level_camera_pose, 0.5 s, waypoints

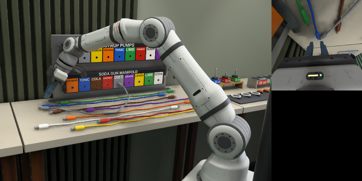R -345 361 1112, -49 87 -11, 32 6 -95, 24. Base. Camera 421, 1 28 96, 100 -5 0
R414590528451587489532506405024 B500500500

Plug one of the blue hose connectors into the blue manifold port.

R413602528452587486529500404024
